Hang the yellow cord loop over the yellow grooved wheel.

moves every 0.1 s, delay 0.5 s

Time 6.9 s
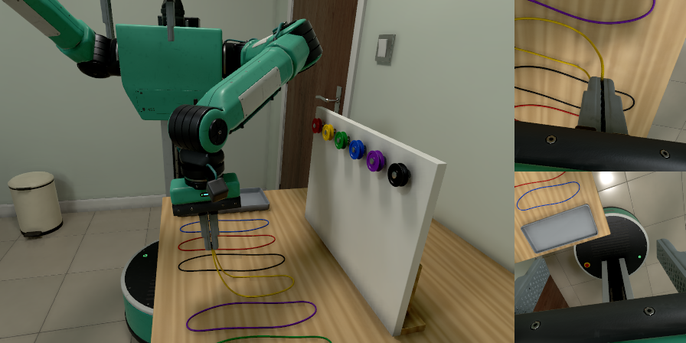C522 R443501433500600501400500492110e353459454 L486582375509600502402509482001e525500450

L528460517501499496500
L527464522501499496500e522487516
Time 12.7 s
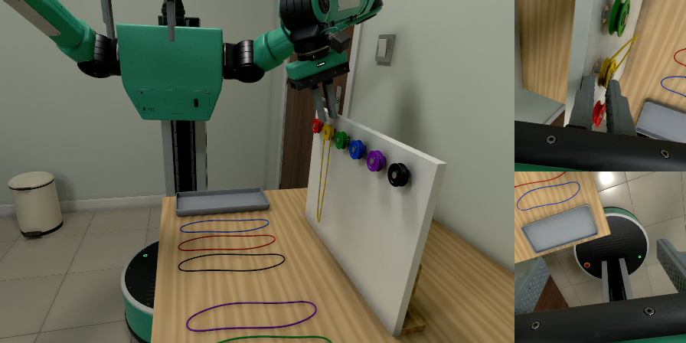C522 R443501433500600501400500492110e353459454 L541534420533594508408534480012e571469494

L468483494
L476489496
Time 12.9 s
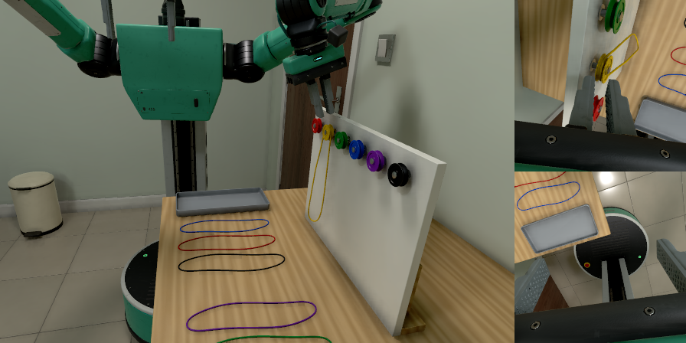C522 R443501433500600501400500492110e353459454 L538531419533594508408534480012e569468494

L485493498
L492496499
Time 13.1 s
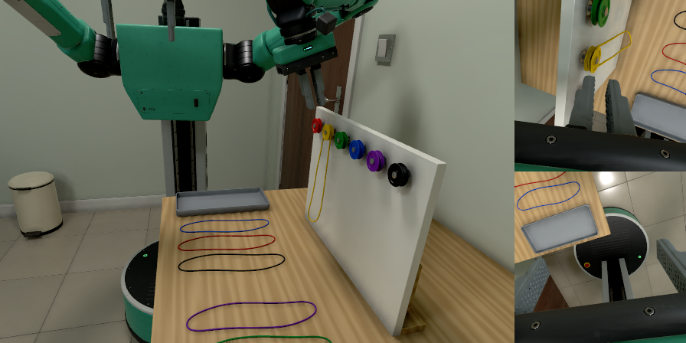C522 R443501433500600501400500492110e353459454 L532527418533594508408534480012e566466492

hold
hold
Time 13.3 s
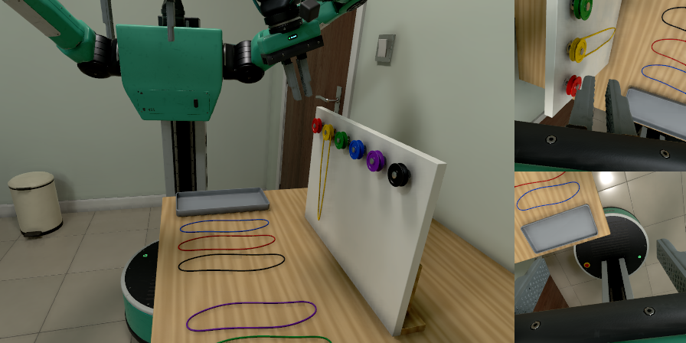C522 R443501433500600501400500492110e353459454 L525523416534594508408534480012e561462489

hold
hold
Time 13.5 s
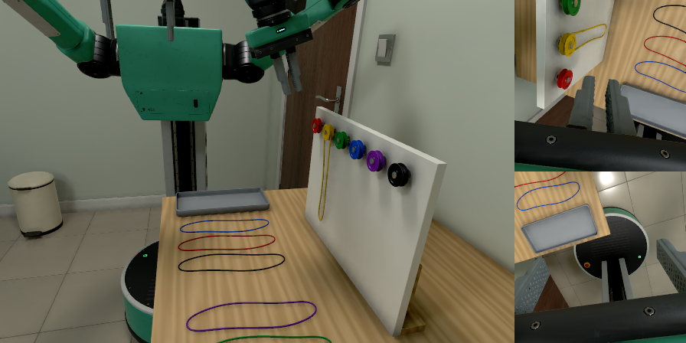C522 R443501433500600501400500492110e353459454 L520521415534594508408535480012e557461486

L499499502499500500540
L499499502499500500540
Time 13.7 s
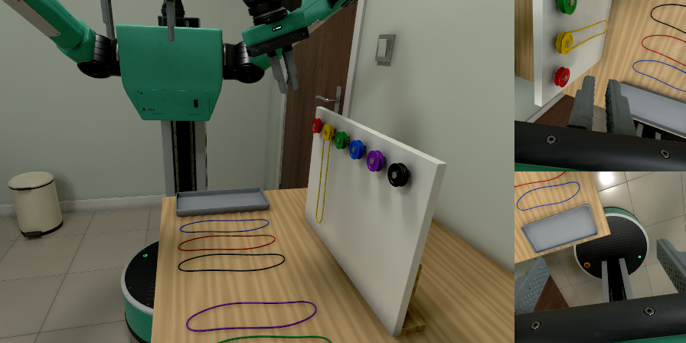C522 R443501433500600501400500492110e353459454 L519520415534594508408535480012e556460485

L499499501500500500540
L499499501500500500534
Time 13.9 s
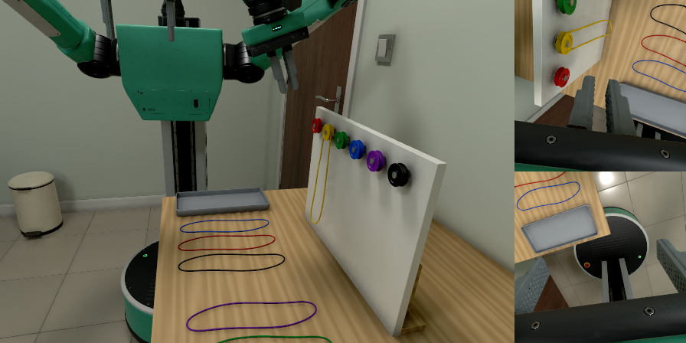C522 R443501433500600501400500492110e353459454 L519520415534594508408534480012e556461485

hold
hold
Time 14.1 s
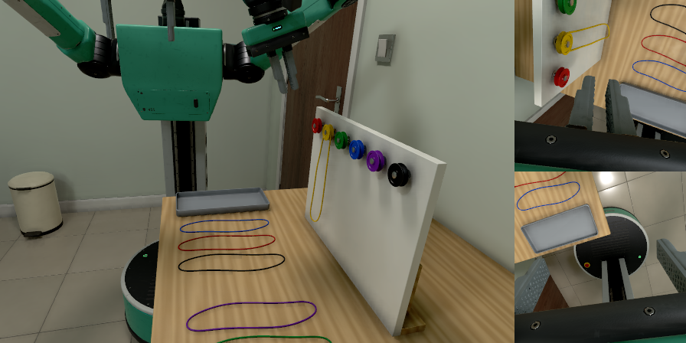C522 R443501433500600501400500492110e353459454 L519520415533594508408534480014e556461485

hold
hold
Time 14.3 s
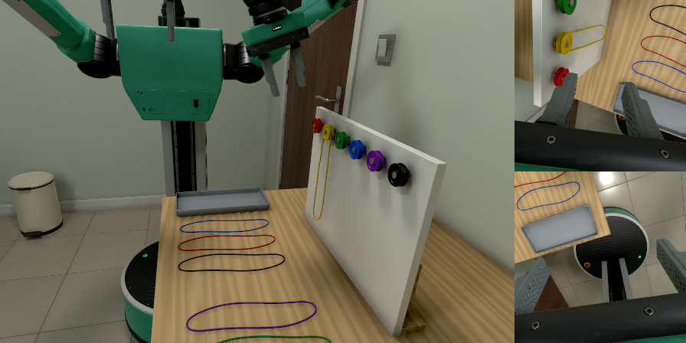C522 R443501433500600501400500492110e353459454 L519520415533594507408534480052e556461486

hold
hold
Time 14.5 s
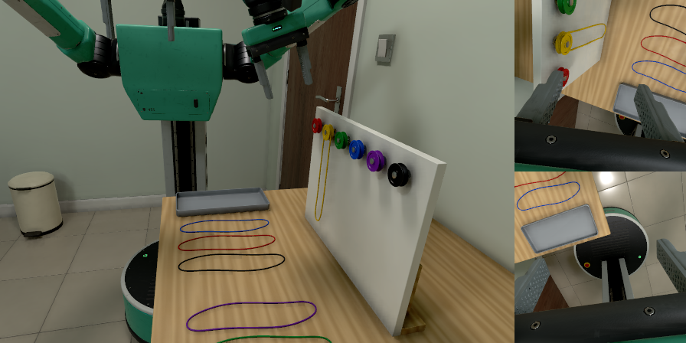C522 R443501433500600501400500492110e353459454 L519520415533594507408534480080e556461486

hold
hold
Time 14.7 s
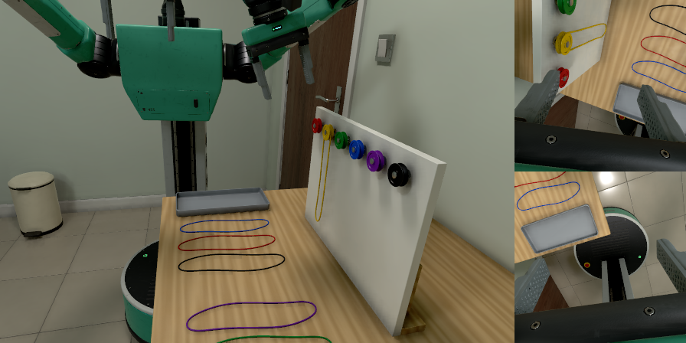C522 R443501433500600501400500492110e353459454 L519520415533594507408534480080e556461486

hold
hold
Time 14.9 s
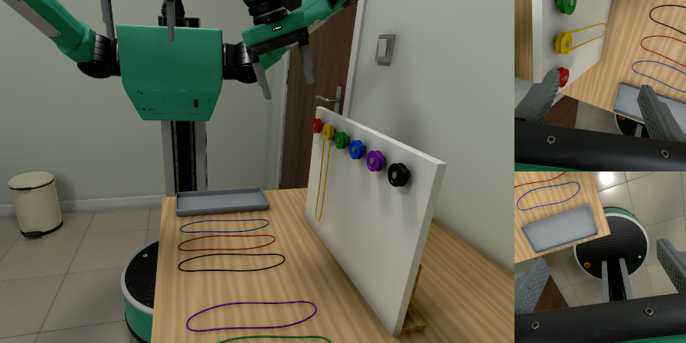C522 R443501433500600501400500492110e353459454 L519520415533594507408534480080e556461486

hold
hold
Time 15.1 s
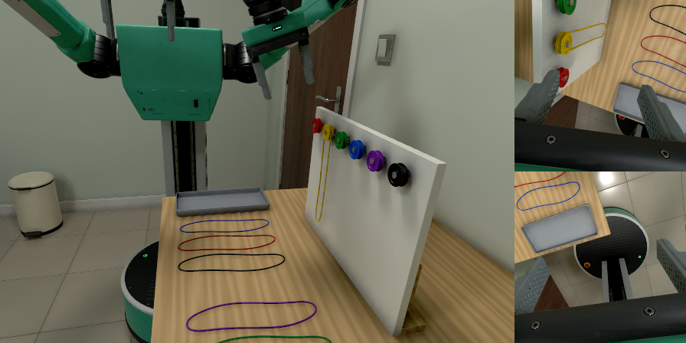C522 R443501433500600501400500492110e353459454 L519520415533594507408534480080e556461486

hold
hold
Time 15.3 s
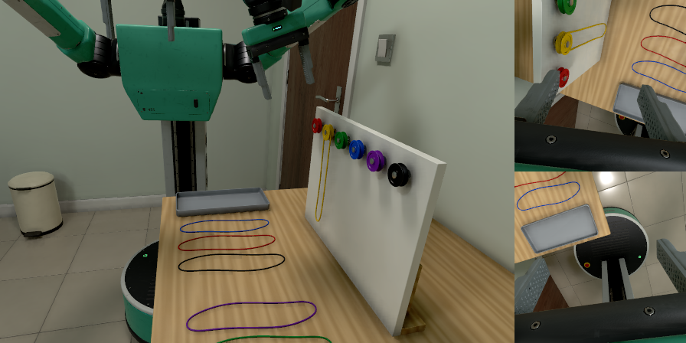C522 R443501433500600501400500492110e353459454 L519520415533594507408534480080e556461486

done
